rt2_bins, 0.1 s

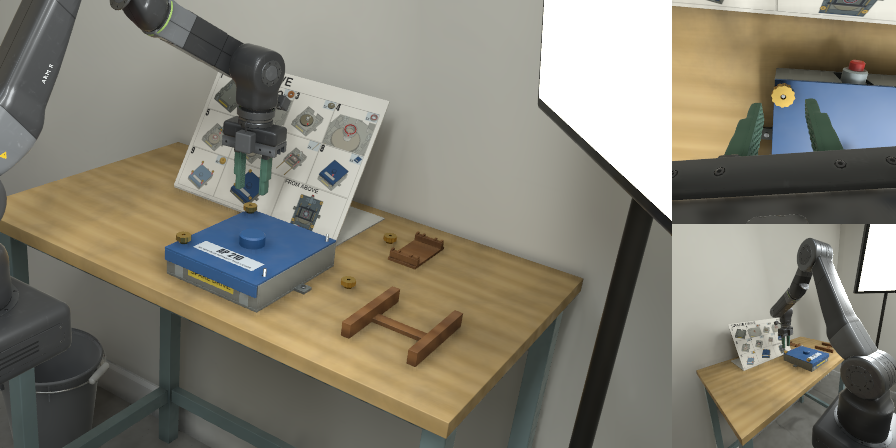R 564 -174 111, 0 0 -100, 14 -99 0, 40. Base. Camera -645 -1076 716, 79 46 -41, 54 -84 9

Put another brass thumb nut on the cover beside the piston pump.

0 128 129 128 128 128 128 163 127 121 128
